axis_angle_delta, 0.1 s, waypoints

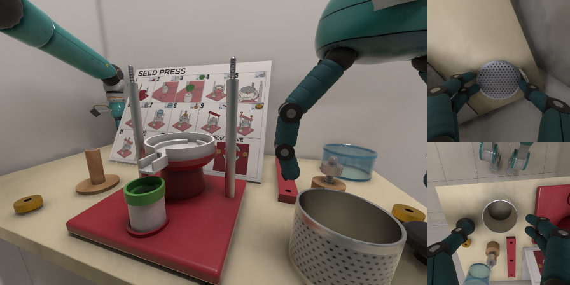R 352 24 115, 0 -1 -100, -26 97 -1, 92, tips 0 -55 145, 12 54 147, -12 54 146. L 474 669 16, 4 -2 -100, 30 95 -1, 72, tips 0 44 145, 12 -50 146, -12 -41 146. Base. Head 34 15. Camera 169 52 173, 80 55 -26, 56 -83 0

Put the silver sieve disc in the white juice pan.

right position: 0.0 0.1 0.0; gripper: 9.3; thumb: 0.0 0.0 0.0; index: 0.0 0.0 0.0; middle: 0.0 0.0 0.0
left position: -1.3 -0.7 -0.4; rotation: 0.08 0.10 -0.99 9.5; gripper: 5.2; thumb: 0.0 -0.4 0.0; index: 0.0 0.6 0.0; middle: 0.0 0.4 0.0
base: 0.0 -0.1 0.0
head: -0.2 0.0
